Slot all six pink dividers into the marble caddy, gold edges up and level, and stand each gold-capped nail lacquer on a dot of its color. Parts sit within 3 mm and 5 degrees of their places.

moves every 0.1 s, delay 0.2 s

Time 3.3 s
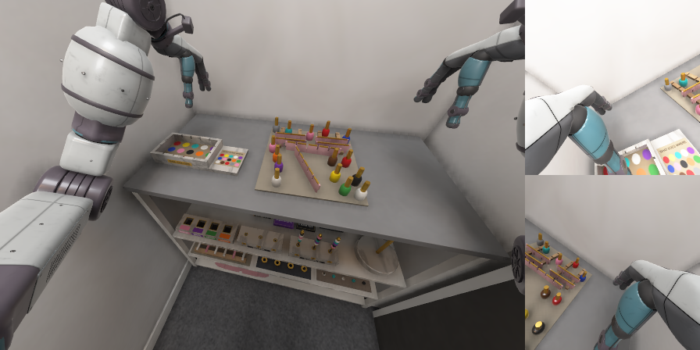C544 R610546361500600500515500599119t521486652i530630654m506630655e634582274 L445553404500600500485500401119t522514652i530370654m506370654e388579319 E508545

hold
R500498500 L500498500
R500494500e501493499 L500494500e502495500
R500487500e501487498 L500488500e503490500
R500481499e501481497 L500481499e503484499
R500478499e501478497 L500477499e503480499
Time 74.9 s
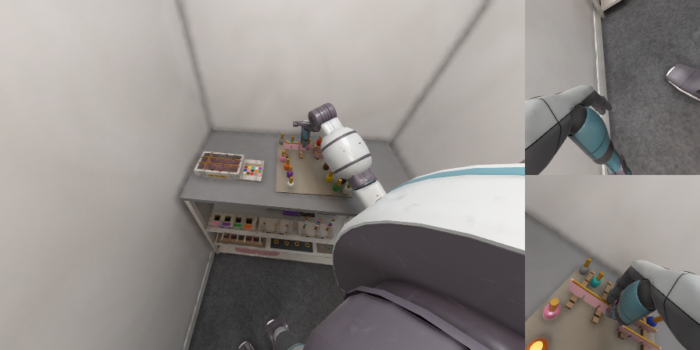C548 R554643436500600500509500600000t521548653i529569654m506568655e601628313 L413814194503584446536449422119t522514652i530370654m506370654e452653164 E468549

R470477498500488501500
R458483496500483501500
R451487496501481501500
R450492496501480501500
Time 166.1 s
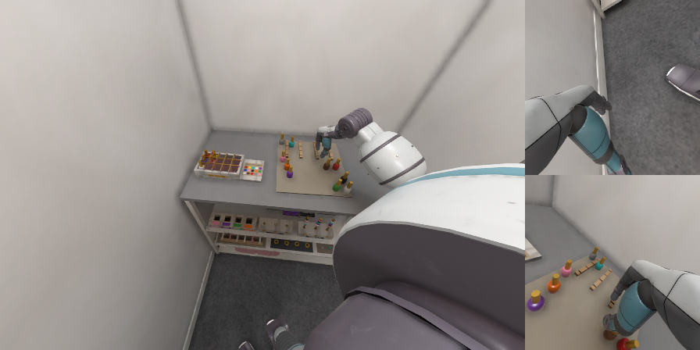C548 R575639414499600500486500599019t521531653i522586655m509554593e634613290 L413814194503584447536449422119t522514652i530370654m506370654e452653164 E468549

R511509500
hold
hold
hold
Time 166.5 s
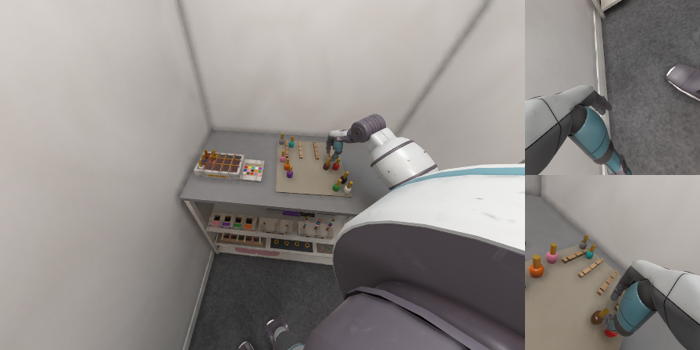C548 R585644414500600500488500599019t521531653i522586655m509554593e635613287 L413814194503584447536449422119t522514652i530370654m506370654e452653164 E468549

R500509499t500502500i500497500
R500517498t500505500i501494500
R500518498i501494500
R500511500t500504500i501494500
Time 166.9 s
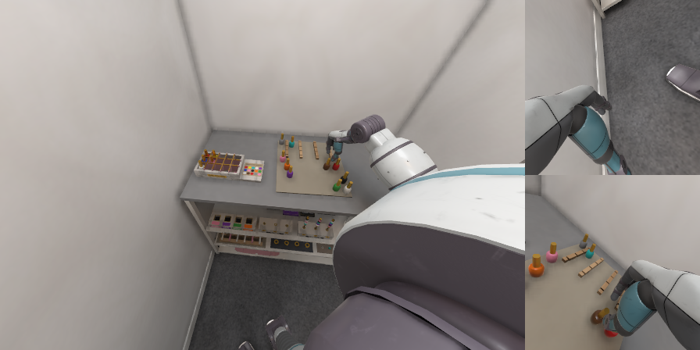C548 R585646414500600500488500599018t521532653i523584655m509554593e634614286 L413814195503584447536449422119t522514652i530370654m506370654e452653164 E468549

R500506500t500504500i501494500
R500503500t500504500i501494500
Rt500504500i501494500
R500501500t500504500i500494500
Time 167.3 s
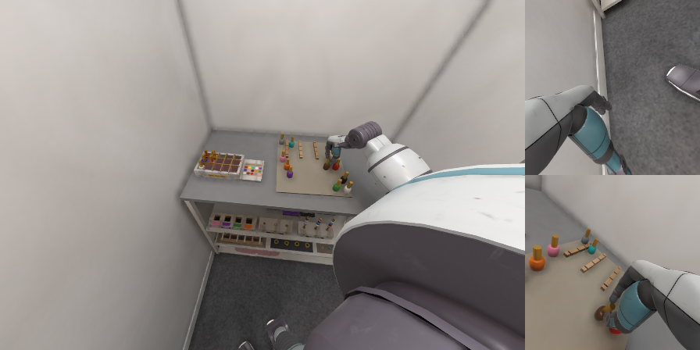C548 R585650414500600500488500599008t522537653i524577655m509554593e634615285 L413814194503584447536449422119t522514652i530370654m506370654e452653164 E468549

Rt500504500i500494500
Rt500502499i500497499
R500500500t500507498i501492497m500500497
R500498500t501512496i502488495m500499496
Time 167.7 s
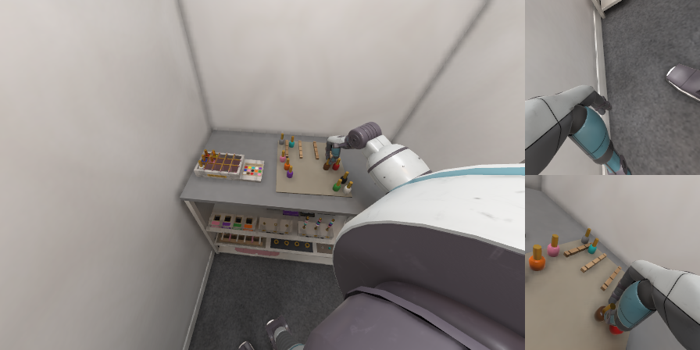C548 R585650414500600500488500599003t521540654i524572656m509554593e634616285 L413814195503584447536449422119t522514652i530370654m506370654e452653164 E468549

R500494500t501513496
R499489500t502514496i502488496m500500496
R494483500m500500496
R487478500500498500500i502487496m500500496
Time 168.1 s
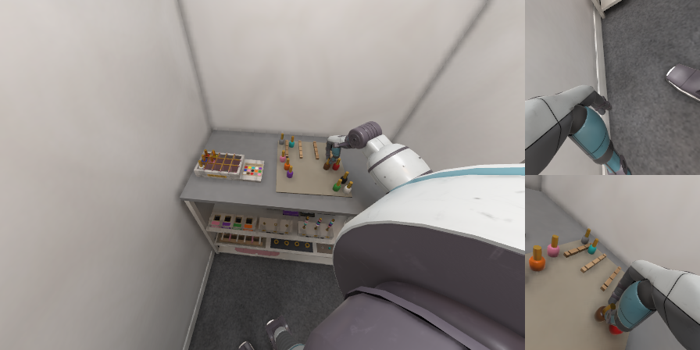C548 R584649414500600500488500599001t520541653i524571655m509554589e634615285 L413814194503584447536449422119t522514652i530370654m506370654e452653163 E468549

R473476499500496500500m500500496
R460477498500495500500e499491520
R451480498500494500500t503513497m500500496
R448483498500493500500
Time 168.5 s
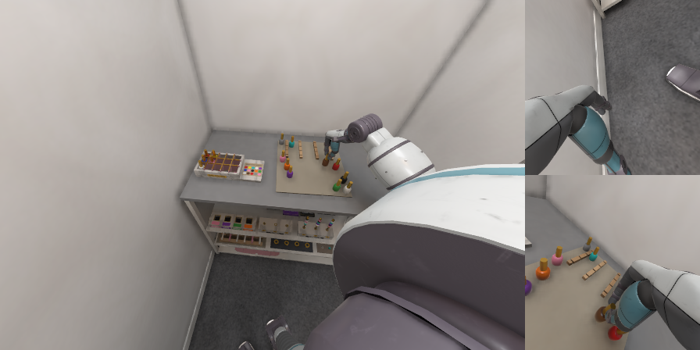C548 R576640413500600500484500599001t520541653i524571655m509554584e634612291 L413814195503584446536449422119t522514652i530370654m506370654e452653164 E468549

R447487497500493501500m500500497
R447487497500493501500
R447488498500493501500m500501498
R446490498500493501500
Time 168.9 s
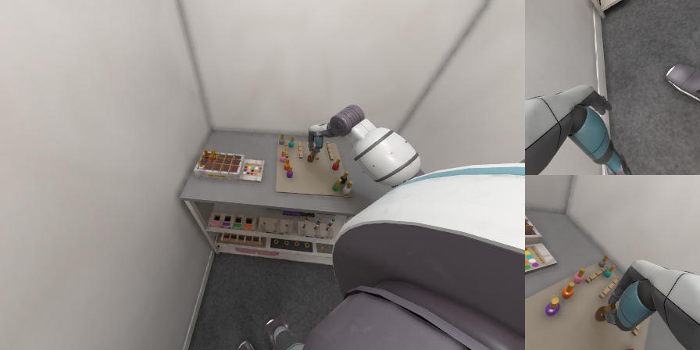C548 R554634413500600500475500597001t520541653i524571655m509554581e630611303 L413814195503584446536449422119t522514652i530370654m506370654e452653164 E468549

R445492498500493501500
R446492497500492501500
R446493497500492501500
R446494497500493501500
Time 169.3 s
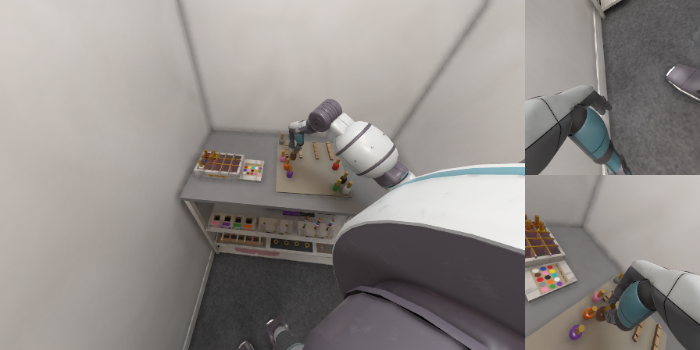C548 R531630412500600500465500594002t520541653i524571655m509555579e620612315 L413814195503584446536449422119t522514652i530370654m506370654e452653164 E468549

R446495498500493500500
R445495498501493501500
R445496497501493501500
R445497497500493501500
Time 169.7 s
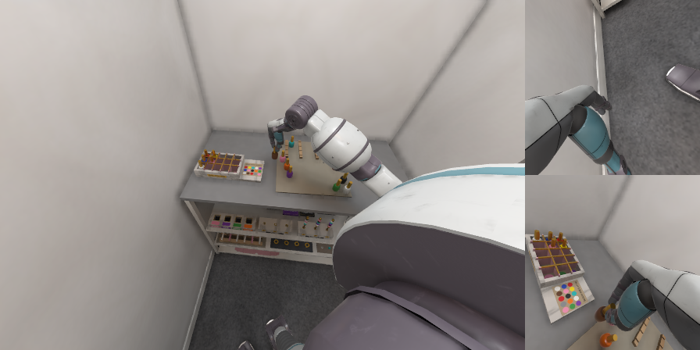C548 R508627411500600501455499589002t520541653i524571655m509555579e605615326 L413814195503584446536449422119t522514652i530370654m506370654e452653164 E468549

R445497498500492501500
R445498497500492501500
R446500497501493500500
R446501497501493500500
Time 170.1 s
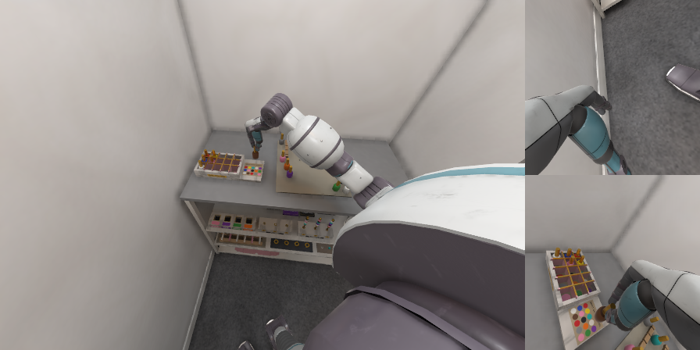C548 R485626410499600501445499584002t520541653i524571655m509555579e587618335 L413814195503584446536449422119t522514652i530370654m506370654e452653164 E468549

R445502497500493501500
R445503498500493501500t504513497m500501499
R446505498501493501500
R447507497501493501500
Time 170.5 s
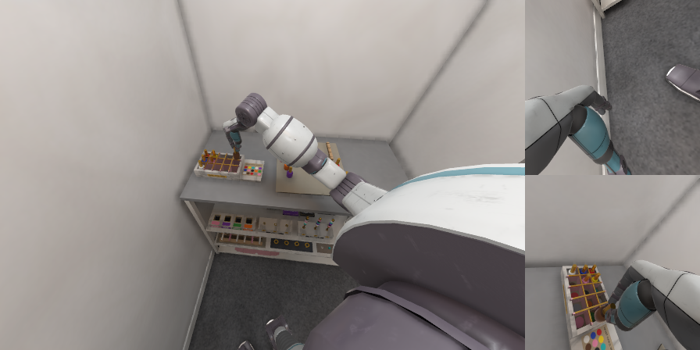C548 R461626409499600501437499578002t521541653i524571655m509555579e568620340 L413814195503584446536449422119t522514652i530370654m506370654e452653164 E468549

R449511497501493501500
R453515498501494501500
R466518498500495501500
R480519499
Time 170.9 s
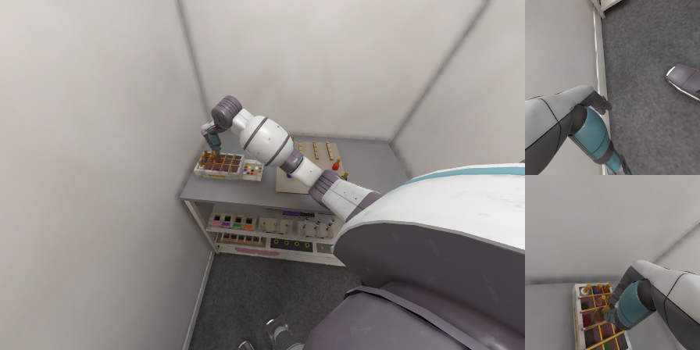C548 R439630408499600501429498571002t523541653i524571655m509556578e552620342 L413814195503584446536449422119t522514652i530370654m506370654e452653164 E468549

R493512500501499501500
hold
hold
hold
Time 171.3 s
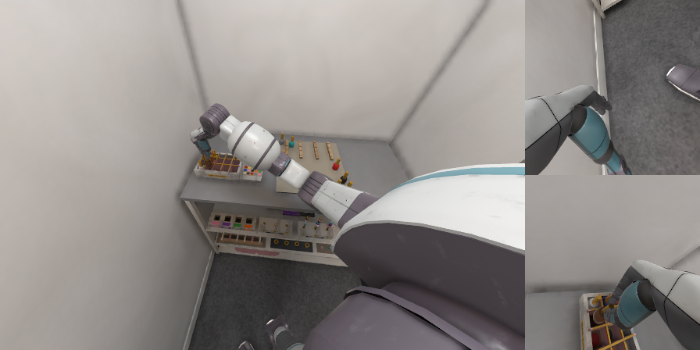C548 R431636408498600502427498568002t523541653i524571655m509556578e548621341 L413814195503584446536449422119t522514652i530370654m506370654e452653164 E468549

R500506501
R500513501
R500520500
R501523500t501512496i502488496
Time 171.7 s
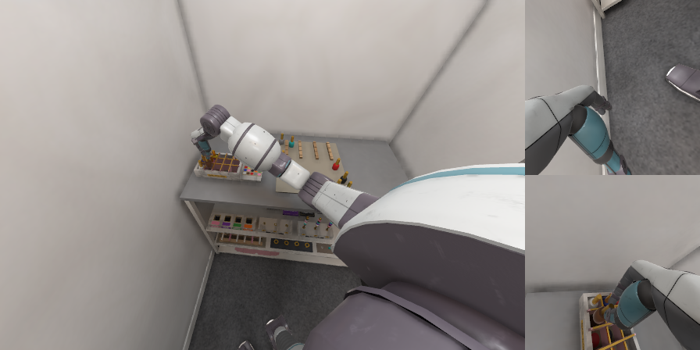C548 R432638408498600502427497568002t523541653i524571655m509556578e549622341 L413814195503584447536449422119t522514652i530370654m506370654e452653164 E468549

R500520500
R500514500
R500508500
hold
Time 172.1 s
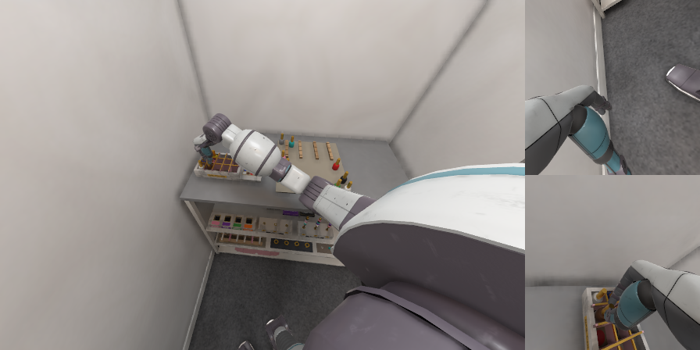C548 R432646408498600502427497568002t522541653i524571655m509556578e549625338 L413814195503584446536449422119t522514652i530370654m506370654e451653164 E468549

hold
R500502500
hold
Rt500506498i501494498
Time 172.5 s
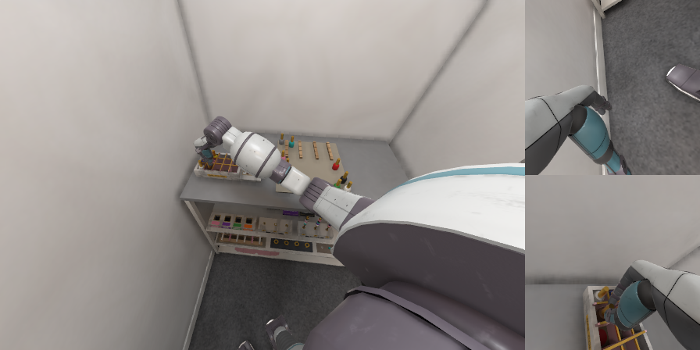C548 R432647408497600502427497568002t522541653i524571655m509556578e549625338 L413814195503584447536449422119t522514652i530370654m506370654e451653164 E468549

Rt500501500i500501500
Rt500499500
R500501500i500501500
Rt500499500i500501500
hold
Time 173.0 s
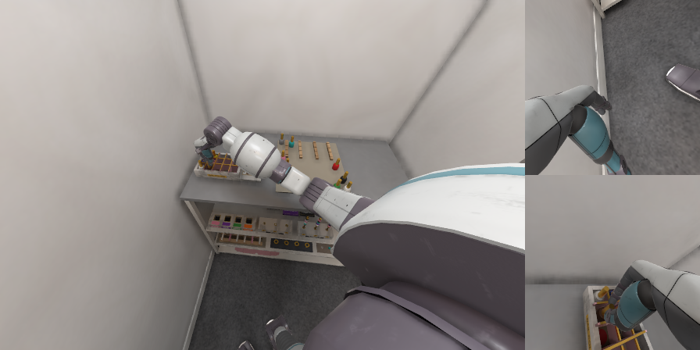C548 R432648408498600502427497568004t522540653i524572655m509556578e549625338 L413814195503584446536449422119t522514652i530370654m506370654e451653164 E468549

R500497500t500496500i499505500m500500501
R500493500t500491500i498510500m500500502
R500486500t500490500i498512500m500498509
R500479500t500494500i499508500m500496508
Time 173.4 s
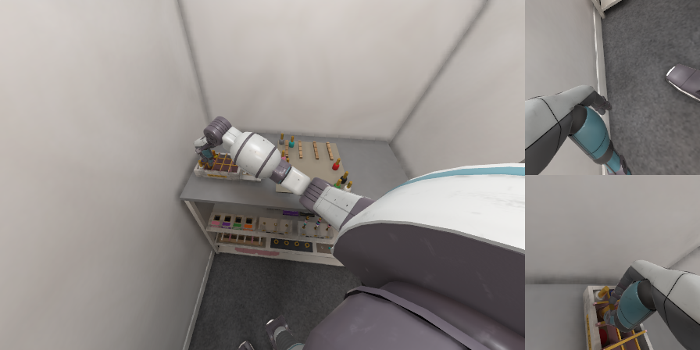C548 R432646408498600502427497568011t522536653i523577655m509556579e549625338 L413814195503584447536449422119t522514652i530370654m506370654e452653164 E468549

R506476503500501500500t500499500m500499509
R518478509500503500500m500501505
R531483516500506500500m500502505
R542488520499508500500m500500503
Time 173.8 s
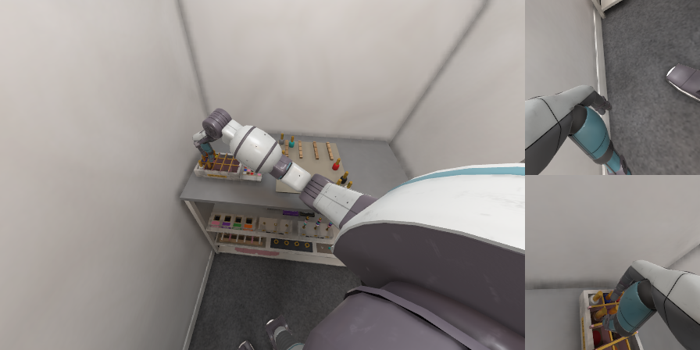C548 R435638410498600502428497570019t522530653i522585655m509554589e551622341 L413814195503584447536449422119t522514652i530370654m506370654e452653164 E468549

R547492523499508500500m500500502
R549495524499509499500
R549497523500509499500
R548498523500509499500
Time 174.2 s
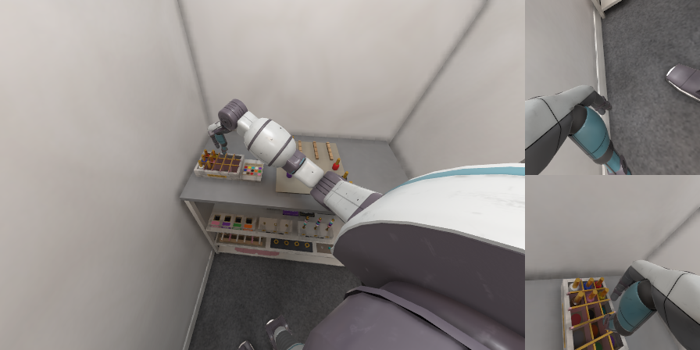C548 R454634419498600501437498578019t522531653i523585655m509554592e562620341 L413814195503584447536449422119t522514652i530370654m506370654e451653164 E468549

R548499524500509500500
R549500524500509500500
R549500524500508499500
R549501523499508499500
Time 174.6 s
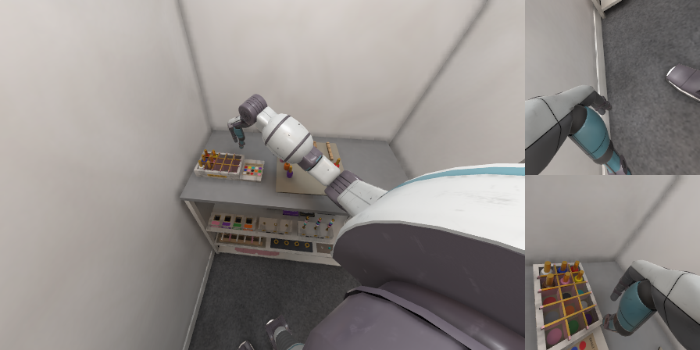C548 R474633429498600502448498585019t522531653i523585655m509554592e575618340 L413814195503584447536449422119t522514652i530370654m506370654e451653164 E468549

R548501523499509500500
R548502523500509500500
R549503524500509499500
R548503524500509499500
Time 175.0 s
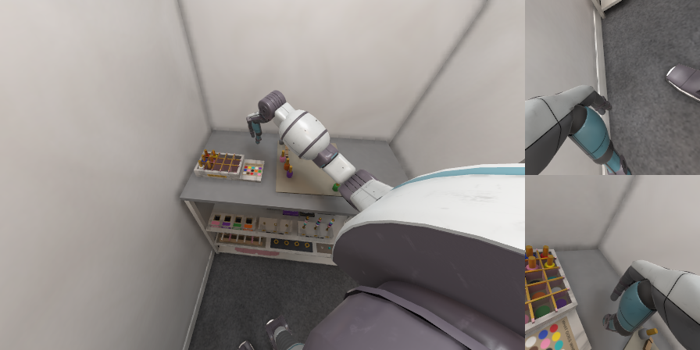C548 R495634438498600501459499591019t522531653i523585655m509554592e585616338 L413814195503584447536449422119t522514652i530370654m506370654e451653164 E468549

R548504524500509499500
R548506523500509499500
R549506523500509500500
R548507523500508500500
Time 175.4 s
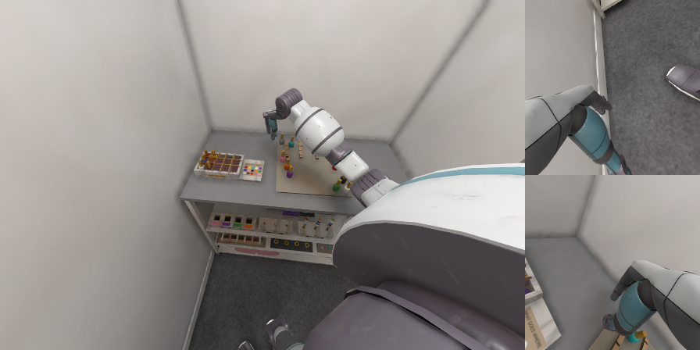C548 R516635448499600500471500596019t522531653i523585655m509554592e593613337 L413814195503584447536449422119t522514652i530370654m506370654e451653164 E468549

R547509523500508499500
R545511522500508499500
R538513518500507499500
R527514513501505500500
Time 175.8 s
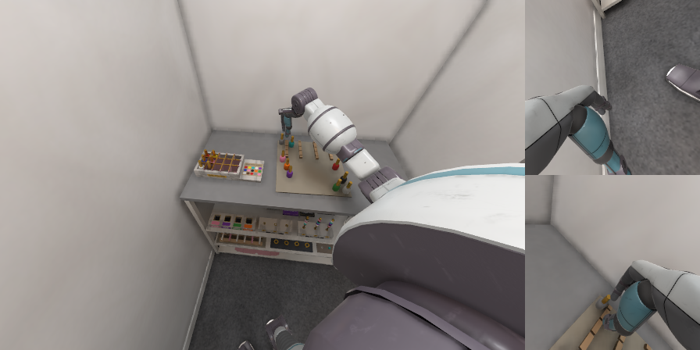C548 R536639458499600499483501599019t522531653i523585655m509554592e598610336 L413814195503584447536449422119t522514652i530370654m506370654e451653164 E468549

R514512507501503500500
R505507502
hold
hold
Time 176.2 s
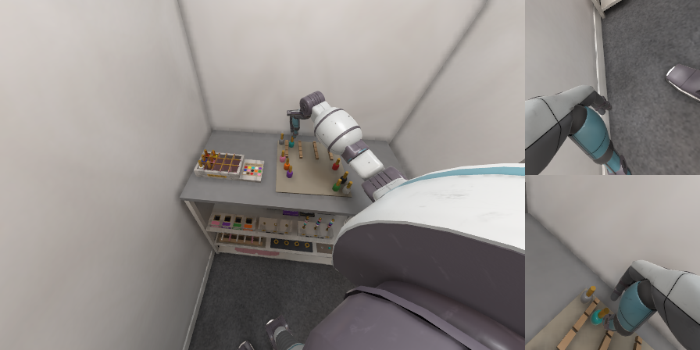C548 R544644461499600500488500599019t522531653i523585655m509554592e599610335 L413814195503584446536449422119t522514652i530370654m506370654e451653164 E468549

hold
R499509499t500504500i501495500e502501499
R499516498t500505500i501494500
R500518498t500505500i501494500
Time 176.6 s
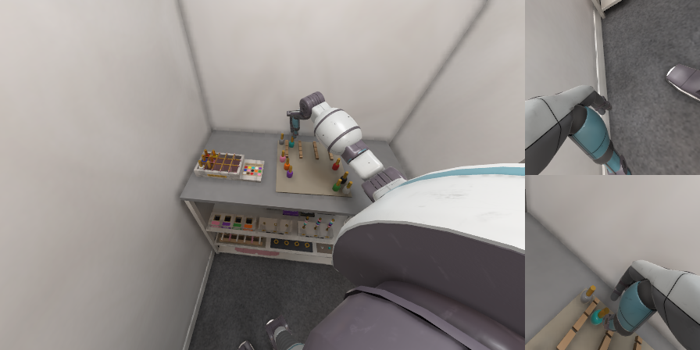C548 R543645461499600500488500599018t522531653i523584655m509554592e599610335 L413814195503584447536449422119t522514652i530370654m506370654e452653164 E468549

R500510500t499505500i500494500
R500506500t499504500i500494500
Rt500504500i501494500
R500502500t500505500i501494500
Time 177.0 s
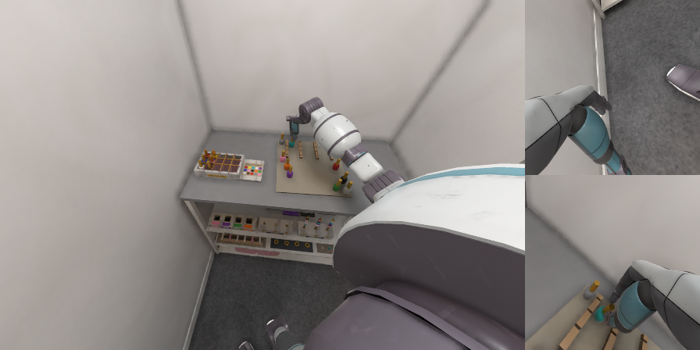C548 R543650461499600500488500599008t521538653i523576655m509554592e599612334 L413814195503584447536449422119t522514652i530370654m506370654e452653164 E468549

Rt500505500i501494500
Rt500501499i500498499
R500500500t501505498i501494497m500500499
R500500500t501510497i502489496m500499496
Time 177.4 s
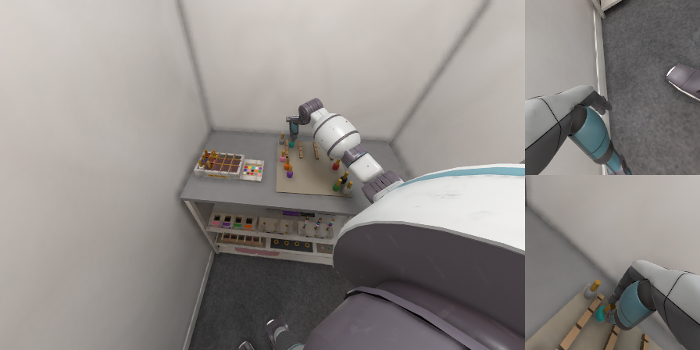C548 R543650461499600500488500599003t521540654i524572656m509554592e599612334 L413814195503584447536449422119t522514652i530370654m506370654e452653164 E468549

R500497500t501514496i502487496
R500493500m500500496
R499489499t502513496m500500496
R492485497500499500500m500500496
